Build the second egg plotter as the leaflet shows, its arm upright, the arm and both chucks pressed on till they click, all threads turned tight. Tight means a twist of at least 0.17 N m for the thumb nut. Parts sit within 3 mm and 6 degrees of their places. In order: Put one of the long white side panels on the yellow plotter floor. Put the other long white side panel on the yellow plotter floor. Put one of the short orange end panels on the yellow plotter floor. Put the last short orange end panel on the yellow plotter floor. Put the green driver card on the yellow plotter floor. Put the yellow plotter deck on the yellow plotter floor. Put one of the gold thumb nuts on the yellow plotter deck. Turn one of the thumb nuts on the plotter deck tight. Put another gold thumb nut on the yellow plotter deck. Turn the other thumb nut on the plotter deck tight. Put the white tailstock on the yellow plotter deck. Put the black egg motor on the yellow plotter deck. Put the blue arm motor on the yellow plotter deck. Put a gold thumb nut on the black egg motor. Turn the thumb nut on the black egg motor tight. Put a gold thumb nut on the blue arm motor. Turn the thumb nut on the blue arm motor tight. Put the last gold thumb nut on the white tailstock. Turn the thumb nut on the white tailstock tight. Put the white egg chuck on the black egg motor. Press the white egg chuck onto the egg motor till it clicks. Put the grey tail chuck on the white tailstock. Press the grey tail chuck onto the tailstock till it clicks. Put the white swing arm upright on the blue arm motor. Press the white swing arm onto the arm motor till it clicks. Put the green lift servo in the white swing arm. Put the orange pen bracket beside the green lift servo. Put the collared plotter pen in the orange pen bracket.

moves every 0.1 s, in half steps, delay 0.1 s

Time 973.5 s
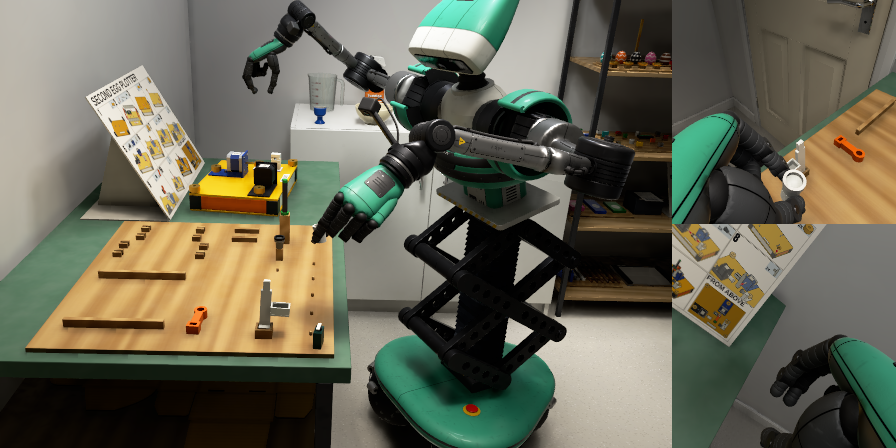C523 R453586688500600500400500496026t515526624i524568625m507567625r490540566l478539559e524581745 L498596475445582516541510590004t516467624i516441626m506455563r490457556l478458551e616580511

L470470615472518481500t502482493i503519492
L470478618473516483500t502480493i503521492
R500498496499498498500t500506500i500496500m500495500 L468482619475516486500
R500496491495496496500 L468486619476516488500
R496494475493490490500m500495500 L468490619474514489500e445472511
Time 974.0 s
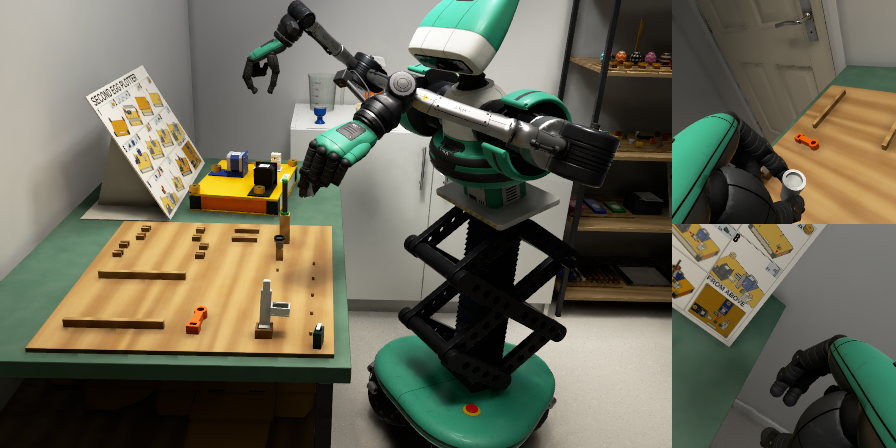C523 R453586687501600500400501496025t515527625i524567625m507567625r490540566l478539559e524581745 L492589503459591501555524580003t516466624i516442626m506455563r490457556l478458550e608575511

R491496453489482483500t500503500i500496500m500497500 L471492620474514489500e438468515
R487500428486476478500t500502499i500500501m500499499 L471494620475514491500e433466519
R486510410487474475500t501507498i500498499m499497499r500500499l501500499 L470498618475514491500e429468524
R485518399486474473500t500500499i501500500m499500500r500500501l501500500 L468500619474514493500e426466530
R485530395488474473500t500504499i500497499m500498500r500500499 L471502620474514493500t502483495i503518493e420468538
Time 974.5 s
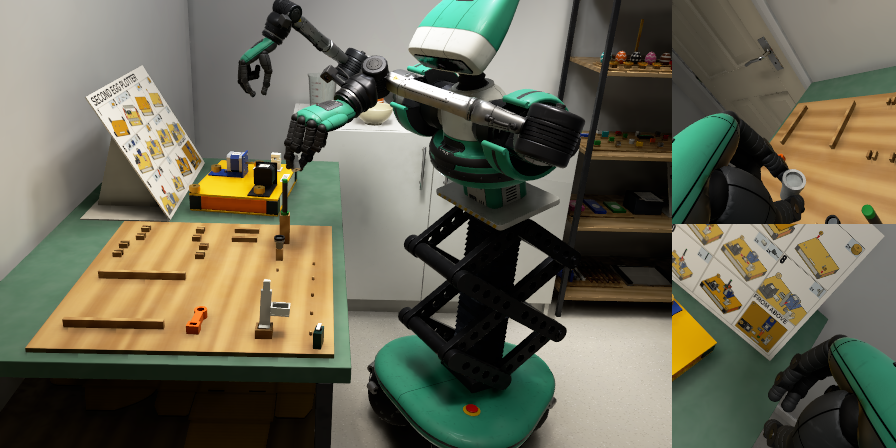C523 R451585674516598492403514480013t515534624i524563625m507561625r490540566l478539559e516576738 L485588533466593484567536565003t516466624i516441626m506455563r490457556l478458550e592568515

R484542397488476473500t500507498i499496499m500496499r500500497l500501498 L472502621475514495500t501490497i502512496e420468545
R486554401489476474500t501512497i499494499m500494498r500500497l500500497 L472502621473514496500t501492498i502510497e417470553
R487570412491478475500i499495499r500500497l501500497 L471506620473514496500e417470562
R489582424492480477500t499493502i501503501m500503501r500500503l500500502 L471506620471514497500e419472570
R492586446494484480500t499489503i501504501m500505502r500500502l500500502 L472508619470514500500e425474576
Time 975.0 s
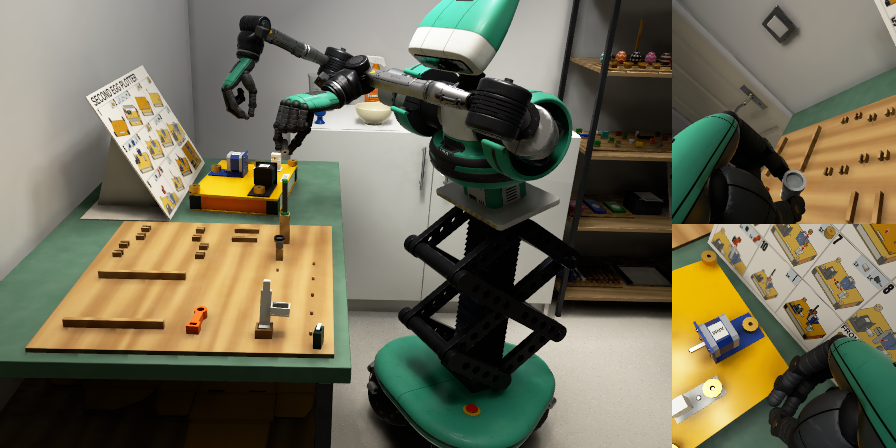C523 R448597648541591489416533458000t516545621i523557624m506555623r490540563l479539556e503574723 L478589562467588466575546547004t516467624i516441626m506455563r490457556l478458551e572560528

R494582467495488487500t499489503 L473514621470516500500e428482581
R497562481496492493500r500500501l500500501 L475516620470516502500e430490589
R500542491498496496500l500500501 L476522617468516503500e436494593
R501526497499498498500 L478532611466518504500e445498593
R500514500 L479538602465520507500e451506592
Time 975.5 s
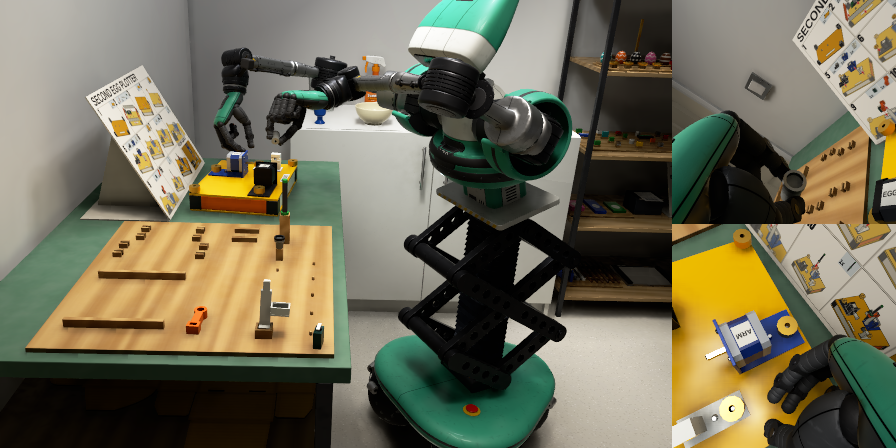C523 R448614640552585491425541448012t515533624i524560625m506560625r490540566l479539559e498580716 L471592591461577449579556524004t516467624i516441626m506455563r490457556l478458550e554556549

R501516502 L485552587466518509500t502488497i501512496e457522577
R501522502 L489568569469518510500t502486496i502514495e457550556
R500524500 L492578549475514509500t502488497i502512496e462574531
R500520500 L497578529484510504500t501490497i502511496e470582511
R500510500 L500562513492506502500t502488496i502513495e480572501
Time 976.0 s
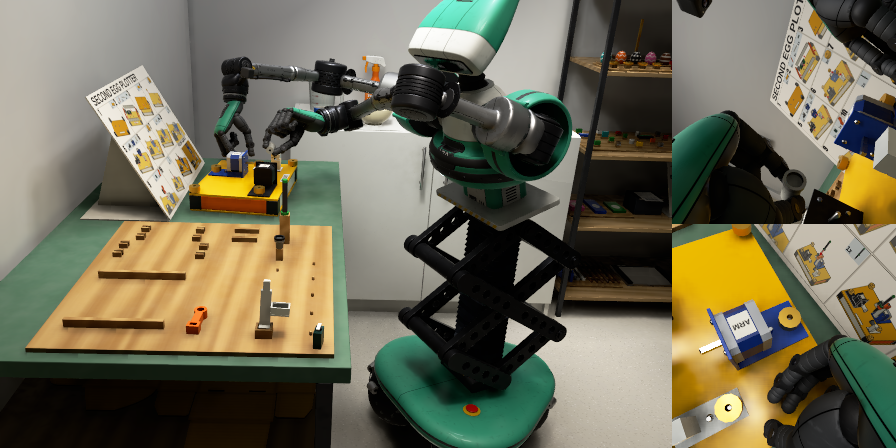C523 R447620640552585491425541448012t515533624i524561625m506560625r490540566l479539559e498582717 L467606611448557436577564495004t516467624i516441626m506455563r490457556l478458550e543564566

R503510501 L503544505496504502500t501491497i501510496e489552497
R502510499 L501524502i501509497e495530498
Rm501503502
Rm501504502
Rm501506503
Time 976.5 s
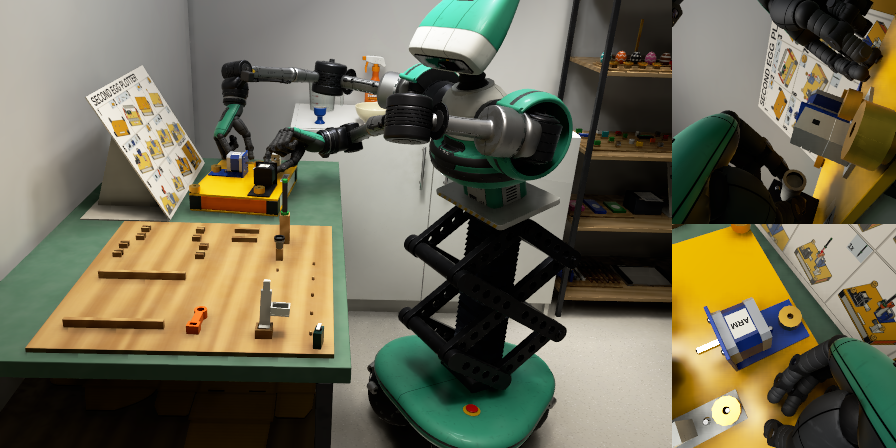C523 R447621640552585490425540448010t515533624i524561625m506556623r490540566l479539559e499582717 L467616613446554436576565491004t516467624i516441626m506455563r490457556l478458550e540576566

Rm500507503
R503506501m500508504
Rm500508504 L498498496500502500500e501506493
Rm500509504 L498500492500504500500e503508485
Rm500509504 L498500488500504500500e504514478
Rm500510504 L498500488500504500500e505514479
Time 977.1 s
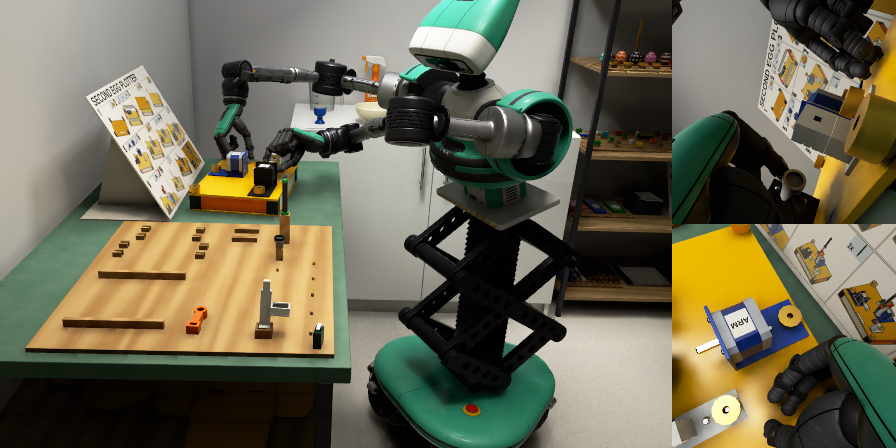C523 R447621640552585490425540448011t515533624i524561625m506557624r490540566l479539559e499582717 L467615612445554437575565489004t516467624i516441626m506455563r490457556l478458550e540576565

Rm500511505 L497502490e503512485
L497498490
Rm501512505
hold
Rm501512505
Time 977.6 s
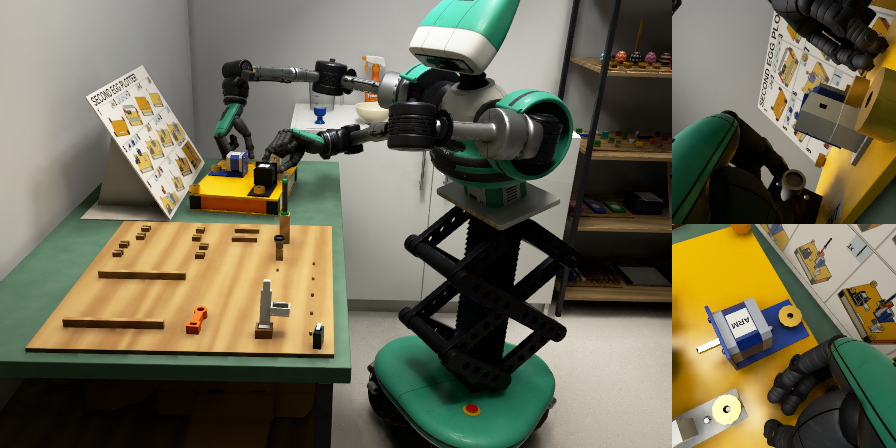C523 R447620640552585490425540448011t515533624i524561625m506558624r490540566l479539559e499582717 L466615610444554437575565488004t516467624i516441626m506455563r490457556l478458550e541578561

Rm501513505
hold
Rm501514505
hold
L497502499
Rm500515505 L496502500
hold
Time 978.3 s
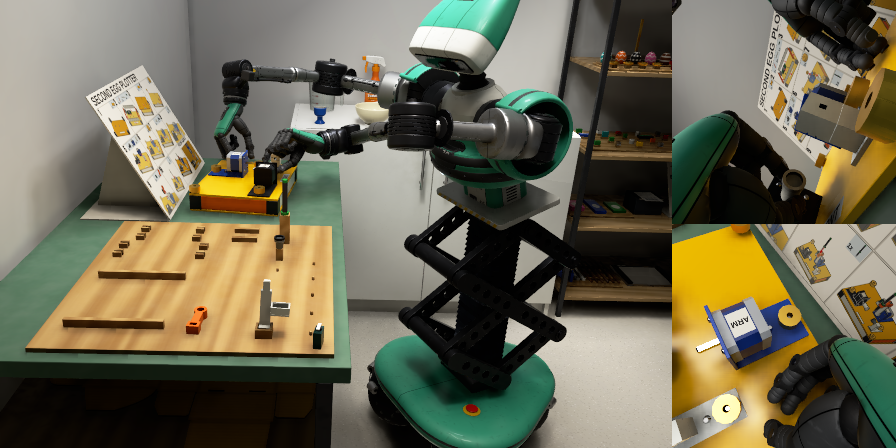C523 R447620640552585490424540448011t515533624i524561625m506558625r490540566l479539559e499582717 L466615610444554437575565488004t516467624i516441626m506455563r490457556l478458550e541578561

Rm500516505
Rm501516505
hold
Rm501516505 L499502498t500492498
Rm501517505 L499502494502502499500i501508497
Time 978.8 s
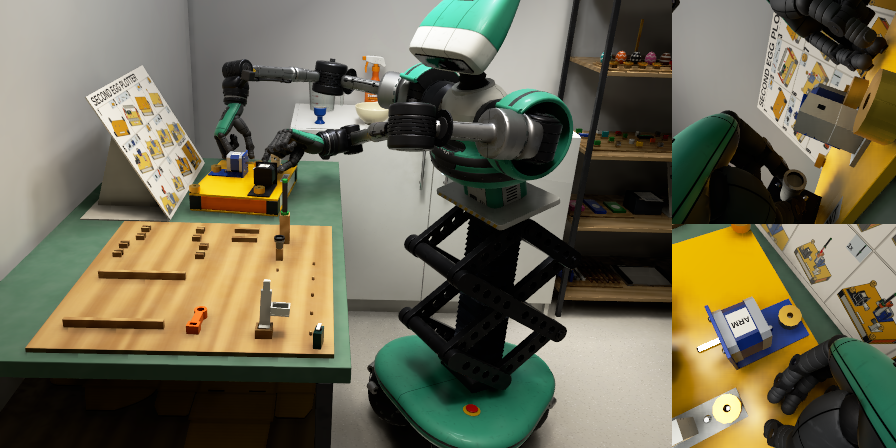C523 R447620640552585490424540448011t515533624i524561625m506559625r490540566l479539559e499581717 L466615610444554437575565488004t516467624i516441626m506455563r490457556l478458550e541578561

L498502492502504499500t500496499i501504499
Lt501500500i500500501
Rm501518505 Lt501501500i500499500
Lt501502500i500499500
Lt500502500i500498499
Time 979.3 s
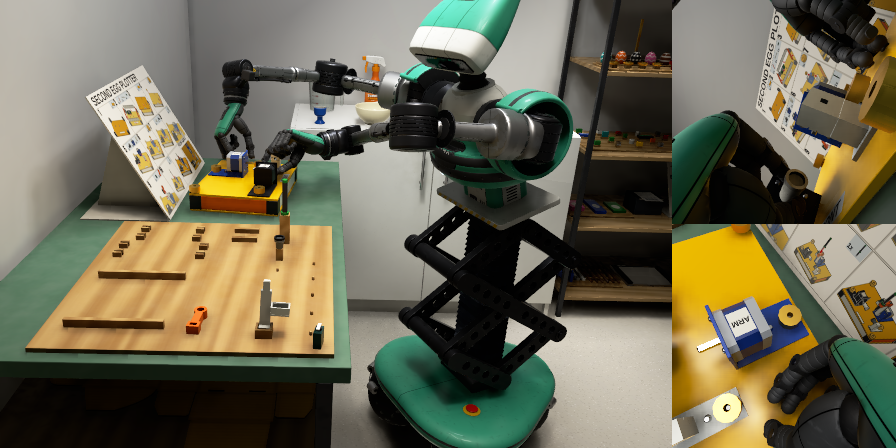C523 R448620640552585490424540448012t515533624i524561625m506559625r490540566l479539559e499581717 L466616610443555439575565488006t516469624i516440626m506455563r490457556l478458550e542578560

Lt500503500i500497500
Lt499506500i499493499m500501504r500501504l500502503
Lt499504500l500501503
Rm501518505 Lm500501508r500502507l501502506
Lm500500505l501501503
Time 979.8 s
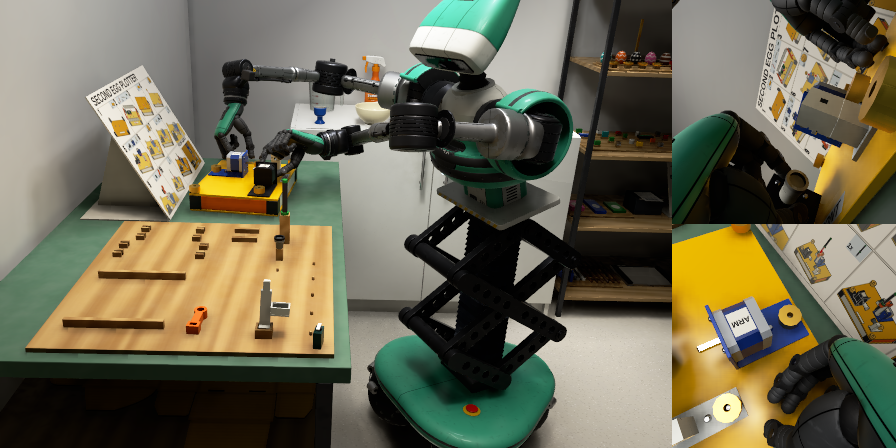C523 R448620640552585490424540448012t515533624i524561625m506559625r490540566l479539559e499581717 L466616609443555439575565488014t516474624i515433625m506456566r490458559l478459553e542578560

Rm501519505 L497502504r500500504l500500502
L499502512500498500500m500500502r500500502l500500502e495512512
L500502521500494500500m500500502r500500502e491520518
Rm501518505 L500502525500494500500m500500502e489524526
L500502525500494500500m500500502r500500502l500500502e489524526
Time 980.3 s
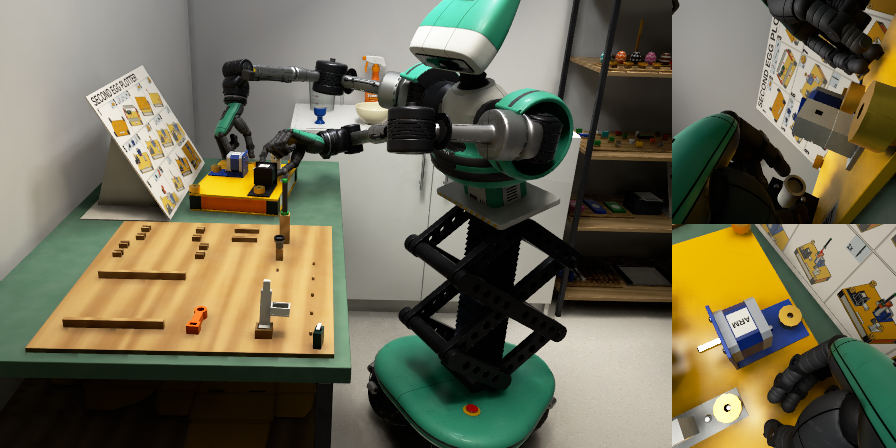C523 R448620640551585490424540448012t515533624i524561625m506561625r490540566l479539559e499581717 L467616612444555437575565489015t515474624i515432625m506457571r490459565l478460558e541580562

L501500522500496500500m500500502r500501501e492522523
L500500518500496500500m500500502e495518516
Ll501501501
Rm500518505
Rm500518505
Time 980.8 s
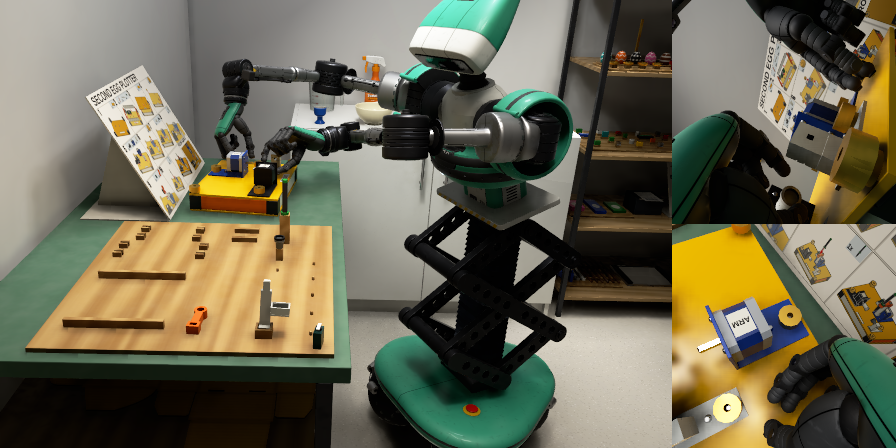C523 R448620640552585490424540448012t515533624i524561625m506561625r490540566l479539559e499581718 L467616616446554436576565492015t515474624i515432625m507457574r490460566l479461560e539585566

Rm500518506 Lt500495500i500504500
L497502499
hold
Lt499496500i500504500
Rm501517505 Lt499497500i500504500
Lt499496500i500504500
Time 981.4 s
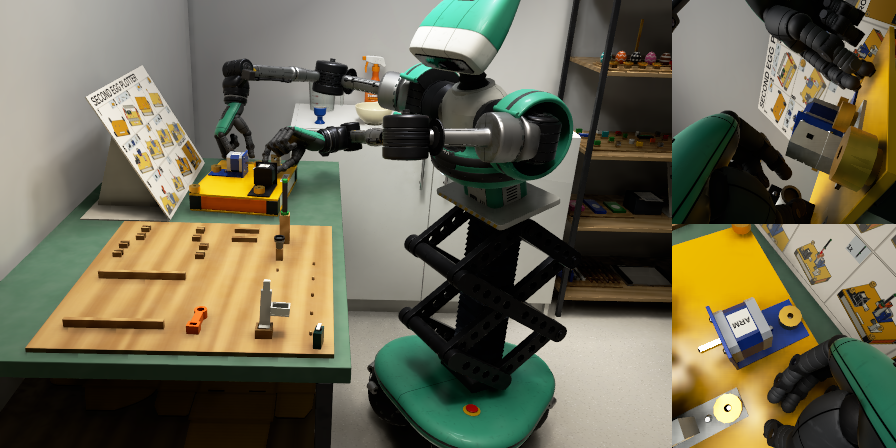C523 R448620640551585490424540448012t515533624i524561625m506561626r490540566l479539559e499581717 L467616616446554436575565492008t515469624i515435625m507457574r490460566l479461560e539585566

Lt500496500i500504500
Lt500496500i500504500
Lt500496500i500504500
Rm501517505 Lt500496500i500505500
Lt500496500i500505500
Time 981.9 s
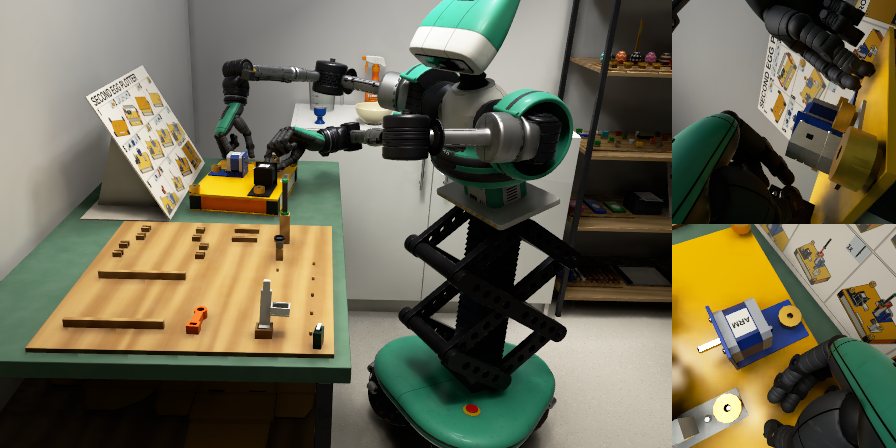C523 R448620640551585490424540448012t515533624i524561625m506561626r490540566l479539559e499581717 L467616616446554436575565492000t515463624i516442625m507457574r490460566l479461560e539585566

Lt500496500i500505500
Lt500496500i501505500
Lt501496499i501505499l500500499
L498502496t501490496i502511496m500500497r500499498l500500498
Rm501516504 L497502490t501490497r500500497l501500497e502510490
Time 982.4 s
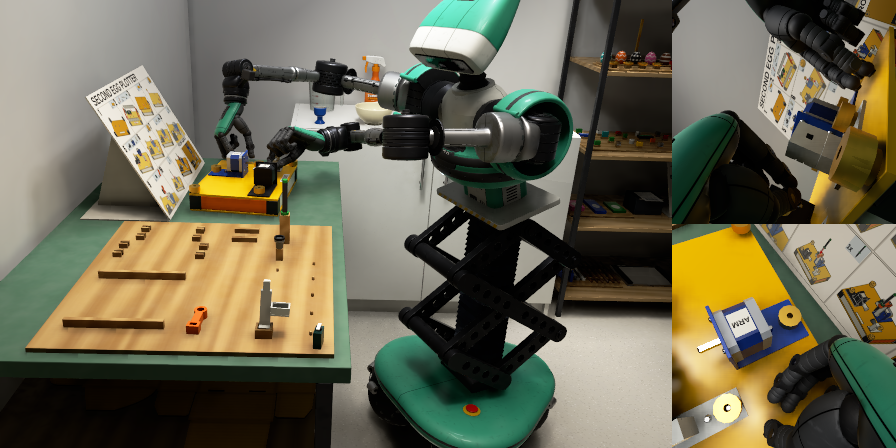C523 R448620640551585490424540448012t515533624i524561625m506561626r490540566l479539559e499581717 L467616616446554436575565492000t515459625i517447626m506457574r490460566l479461560e539585566

L496502484t500495499i500505499m500500497r500500497e503516485
L494502480499500498500m500500497r500500497l501500497e507518478
L494502476t500494498i501507498m500500497l500499498e507510478
Rm500516505 L495504469t501488495i502513495m500500497r500499498
L494504467t501485494i503515494m500500497r500500497l500499498
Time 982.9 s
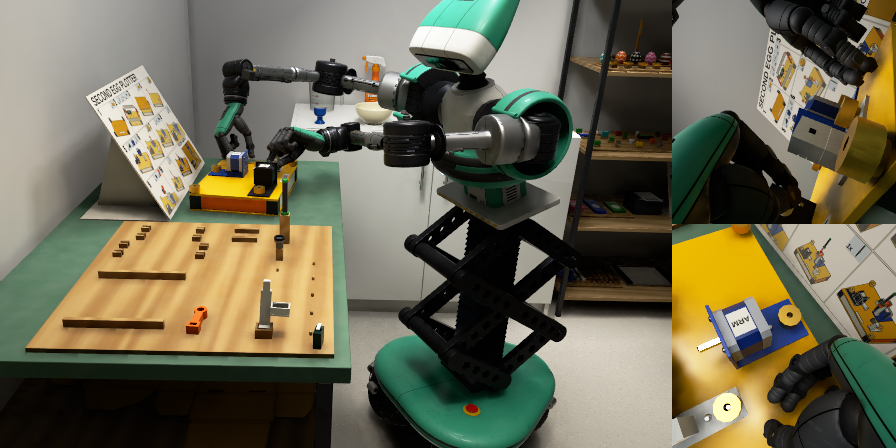C523 R448620640552585490424540448013t515533624i524561625m507561625r490540566l479539559e499581718 L467616615446555436576565491000t516458625i517448626m507457569r490460562l479461556e540588564

L492504468m500500497r500500497l500500498
Rm499514504 L492506468m500500497r500500497l500499498
Rm499513504 Lm500500497l500499498
Lm500499498r499499498
Rm499512504 Lm500499498l500499498
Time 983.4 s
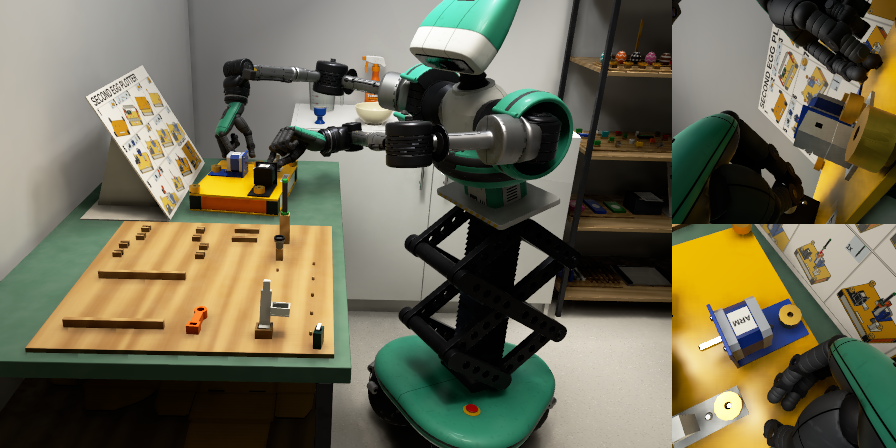C523 R448620640551585490424539448013t515533624i524561625m506562626r490540566l479539559e499582718 L467615614445554437575565490000t519457624i520448626m507456565r491460558l479459553e540588562

Lm500499499
Rm500511504 Lr500499499
L488508477r500498499
L488504481498492501500e499516503
Rm500511503 L492490489e500522504
L494474494e501520502
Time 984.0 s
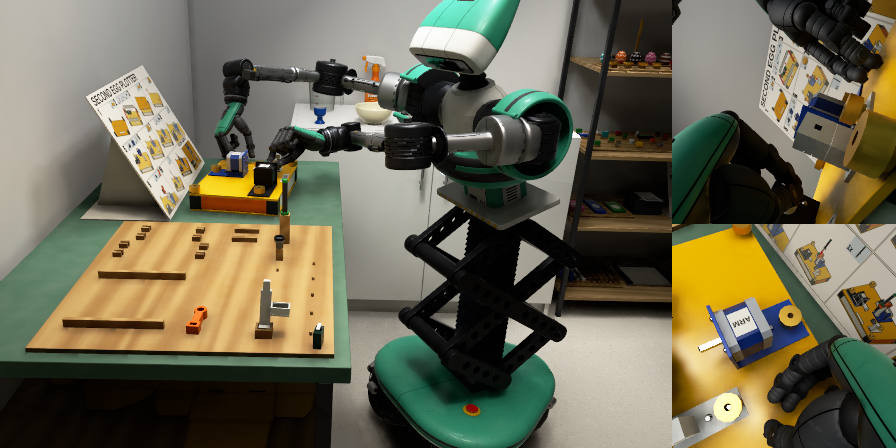C523 R448620640551585490425539448012t515533624i524561625m506561626r490540566l479539559e499582717 L467615614446554436575565491000t518458624i520449626m507455563r490457556l478458551e540589563

Rm500512504 L499466498500496500500e501512502
L503470501e499508503
L503478501e500502500
Li499514494
Rm501515505
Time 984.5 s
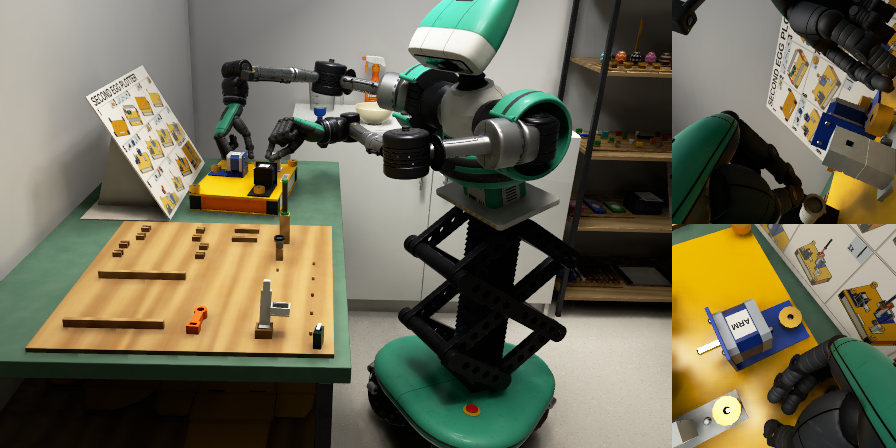C523 R447620640552585490425540448012t515533624i524561625m506559625r490540566l479539559e499582717 L467609614447554434576565493000t517458624i520449626m507455563r490457556l478458551e540592563

Rm501514505
hold
Lt501488496i501511496m500499499r500499499l500499499
Lt500496499i500503499
Lm500500502r500500501l500501502
R500510500 L498498501t500497498i501503499m500501503l500501501
R500502500 L499486498t500502499i500498500m500501505r500500503l500500503e502504499
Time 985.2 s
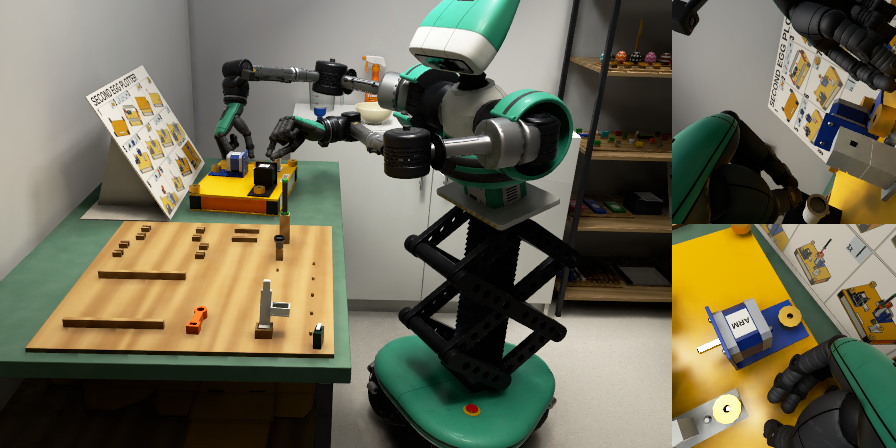C523 R447620640551585490424540448012t515533624i524561625m506560625r490540566l479539559e499582717 L467609614447554434576565493000t515459625i517447626m507455563r490457556l478458551e540592563

R502488499 L498470496t500512500i499489501m500501507r500501504l501501503e501500497
R504458500501500502500 L500446491504496498500t499518500i498480501m500501508r500502508l501502504e500486496
R508426502501500506500 L501430486510492497500i498484500m500501507l500501504e500472496
R520398508503500514500m500496498 L505426470522484495500m500500502l500500502e502466495
R534390514504498520500m500489496 L509440452535476493500m500500502r500500502l500500502e505478488
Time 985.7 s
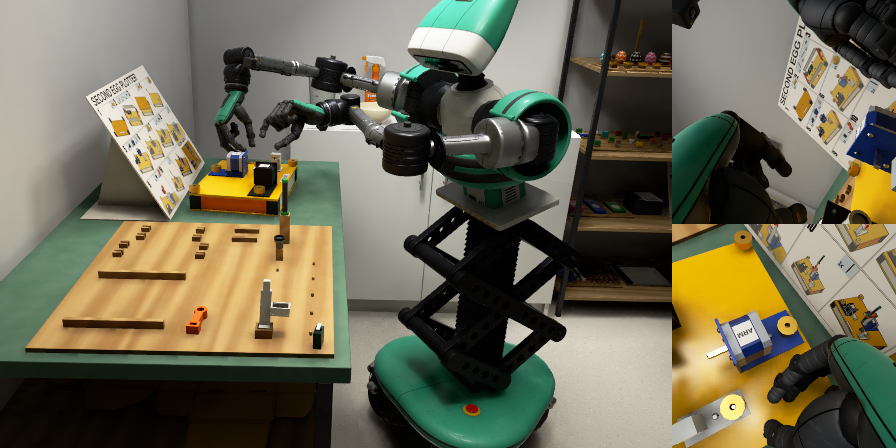C523 R448613640550586491424539448019t515533624i524561625m507573630r490540566l479539559e499579718 L467599613450557435576564497015t515474624i515431627m507457573r490459564l478460556e540590563

R552396522505498527500m499489496 L514458427546468494500r500501501l500500502e509498475
R565408529505500531500m499493497 L517472407552466495500r500501501e513510461
R577430534505500536500 L520482392552464500500e525490437
R583448537507498539500 L525486385549466503500t501499500l501500501e538468421
R580470535507498539500 L528486381547466507500e546472417
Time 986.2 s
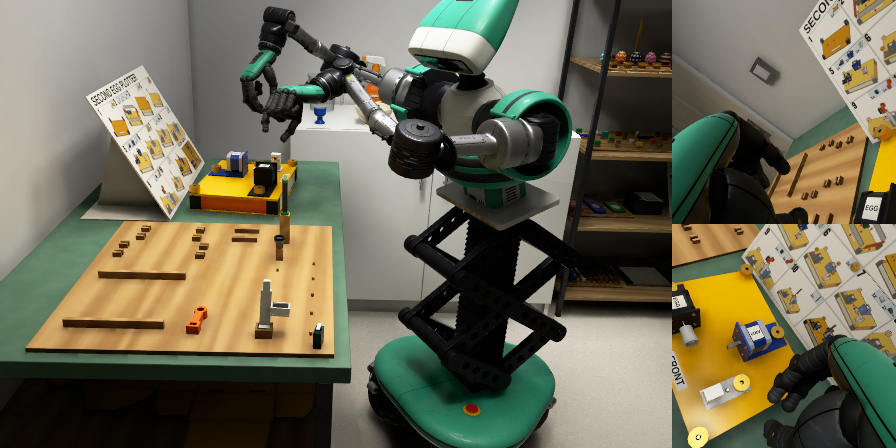C523 R462588647525597495416519449013t515533624i524561625m506561625r490540566l479539559e506573727 L472590592469583454573552544019t514477624i515429626m507457575r490460566l478460558e543587554

R570486531507498535500 L528492381544468511500e551500421
R550500521504498525500 L528496381542470512500l500501501e554522426
R529504512504498516500 L526500382540470515500e557530432
L528502381539470518500e561536436
R504502500501500502500 L528502381538470521500e566536440
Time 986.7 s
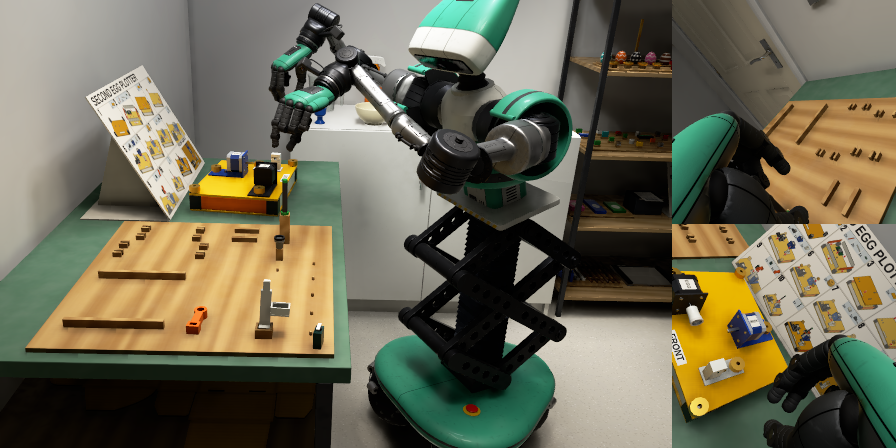C523 R475586653500600500414500448013t515533624i524561625m506561625r490540566l479539559e516575738 L478589563468592480552535578018t515476624i515429626m507457575r490460566l478461560e556587534

L530502382538470525500e571538446
L531506384536468530500e576540451
L531514388535466536500e579542456
L529522396534464539500e580544462
L524534413530466540500
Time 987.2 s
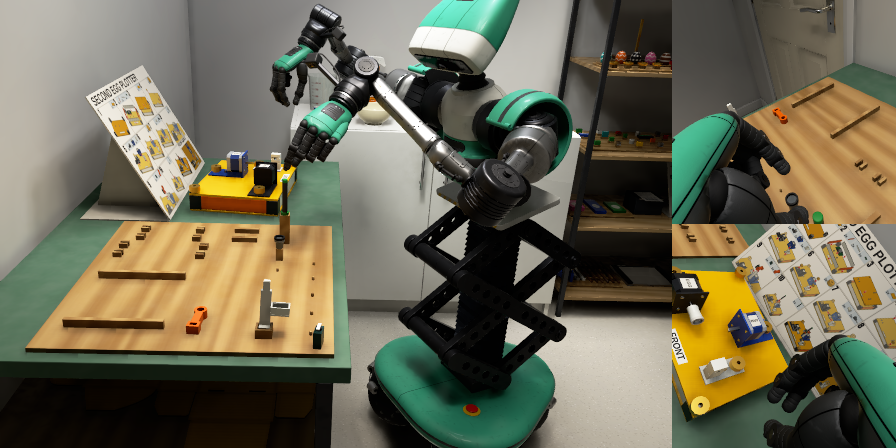C523 R475586653500600500414500449013t515533624i524561625m506561625r490540566l479539559e516575739 L484590537450587497525517595018t515476624i515429626m507457575r490460566l478461560e574597521

L519546433527468538500
L514568459518476529500
L508578477510486519500
L502582490505494509500
L501574497
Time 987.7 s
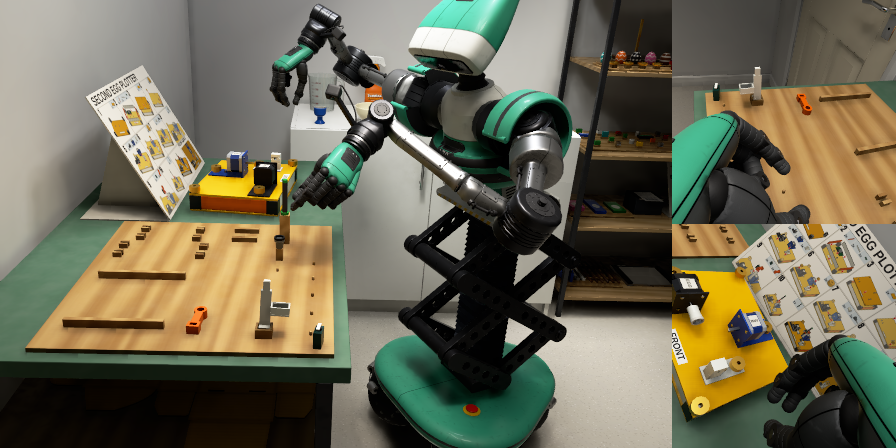C523 R475586652500600500414500449013t515533624i524561625m506561625r490540566l479539559e516575738 L487604522428569500499499600018t515476624i515429626m507457575r490460566l478461560e591609516

L501556502
L501534502e512504501
R500498500 L500514500
L500502500
L501502502500500500500
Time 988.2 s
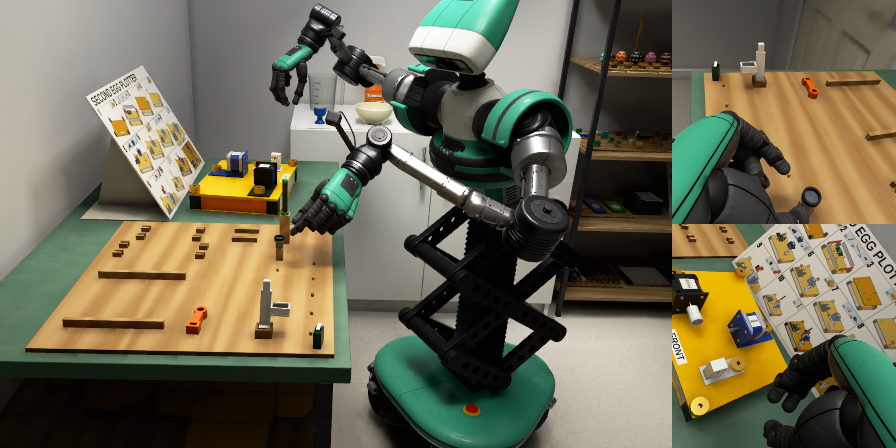C523 R475586652500600500414500449013t515533624i524561625m506561625r490540566l479539559e516575738 L487614521427569500499499600018t515476624i515429626m507457575r490460566l478461560e595612517

hold
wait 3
L503498501
hold
hold
L500498500
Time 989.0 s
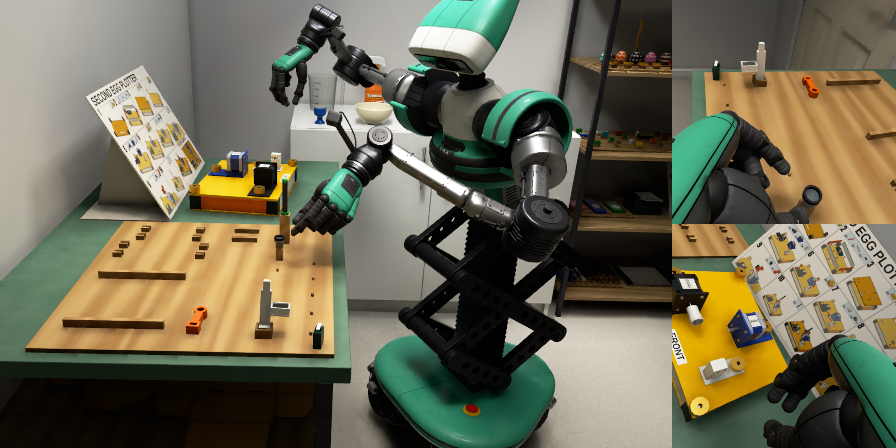C523 R475586652500600500414500449013t515533624i524561625m506561625r490540566l479539559e516575738 L487614522427569500499499600018t515476624i515429626m507457575r490460566l478461560e596612517

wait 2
L491508500
L479518500
L470528500
L470528498
L475524500
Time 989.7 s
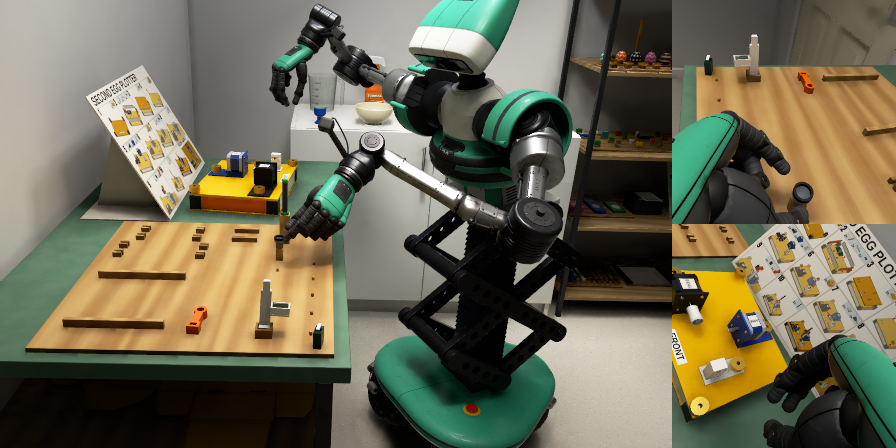C523 R475586652500600500414500449013t515533624i524561625m506561625r490540566l479539559e516575738 L483618521428569500499499600018t515476624i515429626m507457575r490460566l478461560e593614518

L484516499
hold
hold
hold
L500500500t500496500i500507499
hold
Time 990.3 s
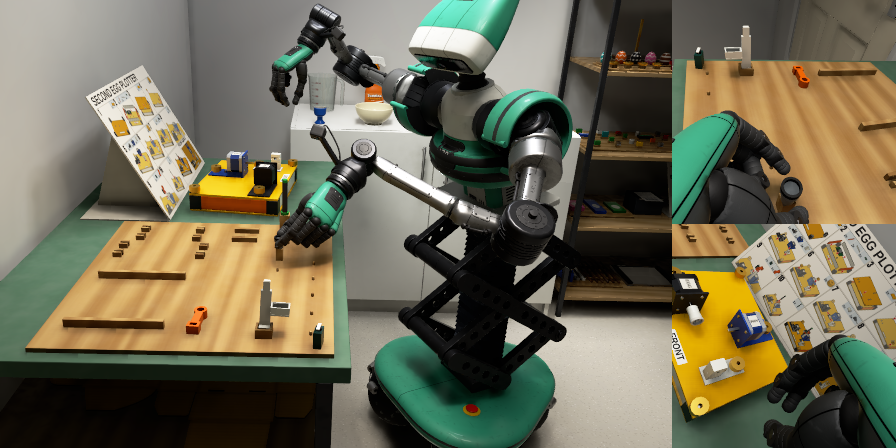C523 R475586652500600500414500449013t515533624i524561625m506561625r490540566l479539559e516575738 L480621521427569500499499600018t515476624i515429626m507457575r490460566l478461560e591616519

hold
Lt500497500i501504500
Lt500497500
Li500503500
Lt500496500i500504500
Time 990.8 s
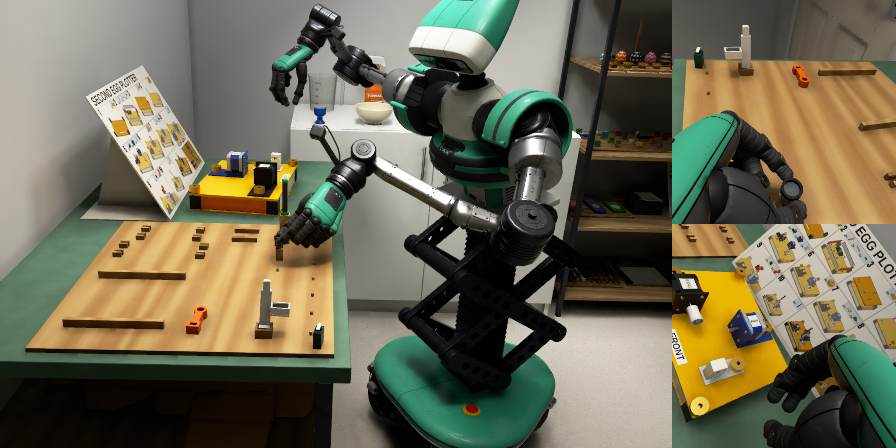C523 R475586652500600500414500449013t515533624i524561625m506561625r490540566l479539559e516575738 L480621521427569500499499600009t515471624i516437626m507457575r490460566l478461560e591616519

Li500504500
Lt500497499i501503499m500500499
Lt500492498i501508497m500500497r500499498l501500498
Lt501487496i502513495r500500497
Li502513495m500500497l501499497
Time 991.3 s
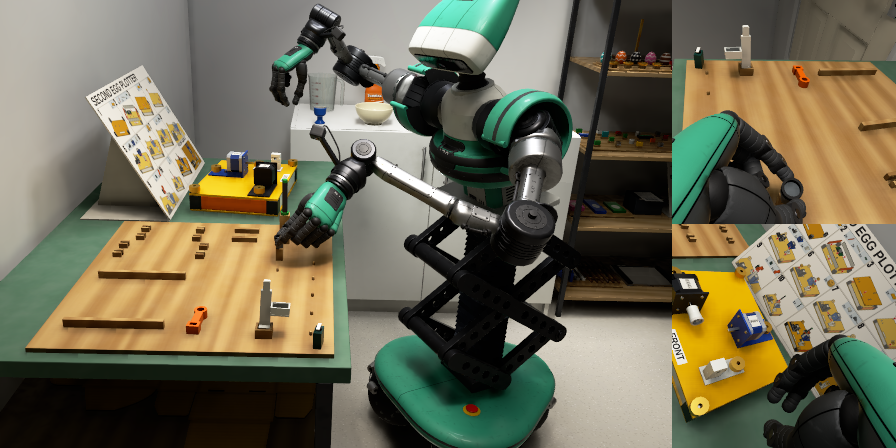C523 R475586652500600500414500449013t515533624i524561625m506561625r490540566l479539559e516575738 L480621521427569500499499600007t515470624i516439625m507456573r490460565l479461559e591616519

L500496500t501486496i502513496m500500497r500500497l501500497
L500492500m500500497r500500497
L500480500m500500497r500500497l500500498
L501466502m500500497r500500497l500500498
L501458502
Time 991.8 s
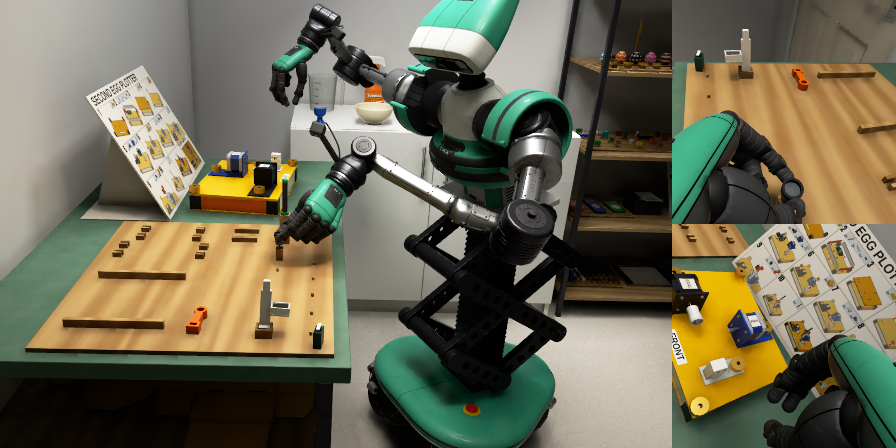C523 R475586652500600500414500449013t515533624i524561625m506561625r490540566l479539559e516575738 L480619521427569500499499600006t515469624i516440625m507456569r490460561l479461555e590615519

L500464500m500500497r500499497l500499498
L500474500
Lm500500497l500499498e496490497
hold
Lm500499498r499499499l500499499
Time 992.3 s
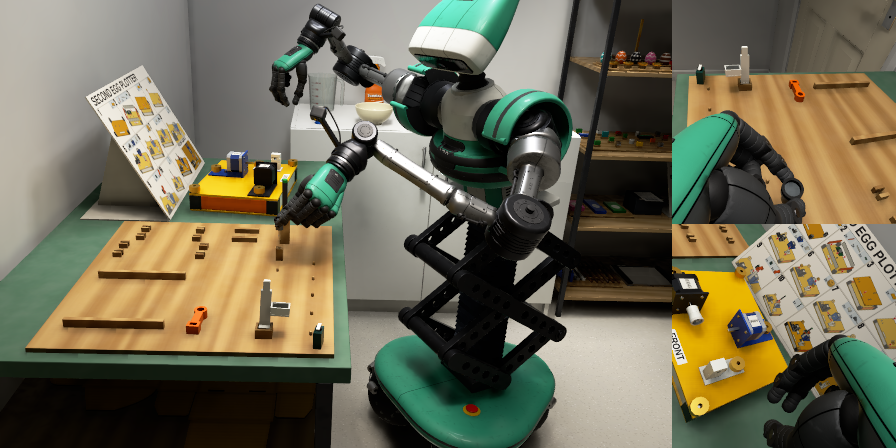C523 R475586652500600500414500449013t515533624i524561625m506561625r490540566l479539559e516575738 L480612522428569500499499600006t515469624i516440625m507456565r490459558l479459552e588613519

hold
L500496500
R494498497498500501500 L500484500r500499499l500499499
R482496491494500501500 L500466500
R457496480488500502500 L500436500502498499500
R434504469483500502500 L499414503503496494500
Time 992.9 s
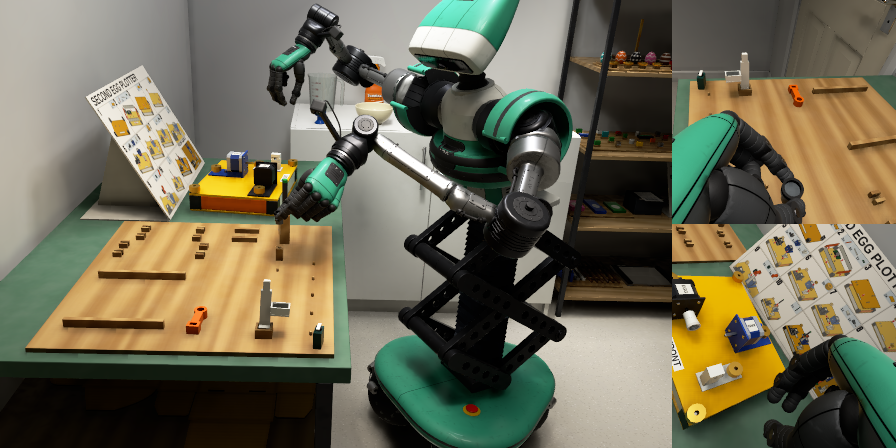C523 R472585651500600497414498449013t515533624i524561625m506561625r490540566l479539559e516575738 L480608521427569500499499600007t515469624i516440625m507455563r490458556l478458551e587612519

R415518459481502503500 L497414504507492487500e444454509
R408536454481502503500 L495430507510488481500e434448517
R413554456481502503500 L494450510516484475500
R422572460482500505500 L492464515519482472500
R438586467484500504500 L492472523521482471500e449418520
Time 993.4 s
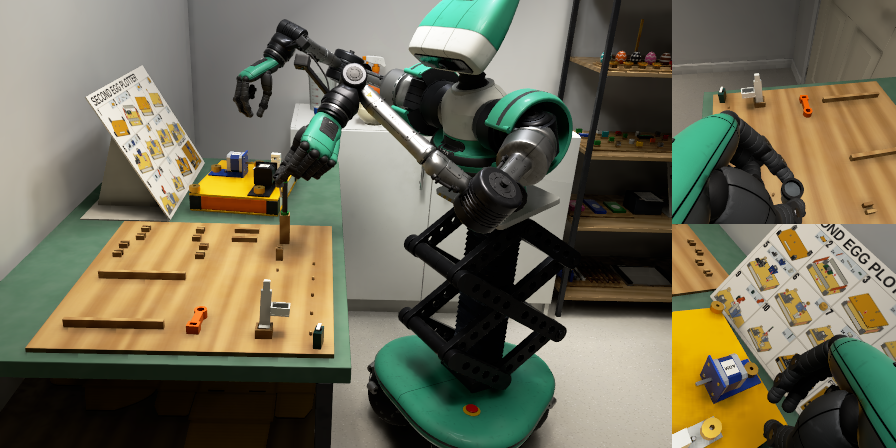C523 R453591641498599484414490450013t515533624i524561625m506561625r490540566l479539559e510576733 L480592523436577500490492599007t515469624i516440625m507455563r490458556l478458551e574601522

R451592476487502505500 L491476525522482473500e473386510
R470588486488502504500 L494478523524480473500e488372511
R485576492 L495482530527480474500e480388526
R494556497496500502500 L494484535528482476500e475402538
R496534500496500502500 L490486541528482476500e472420549
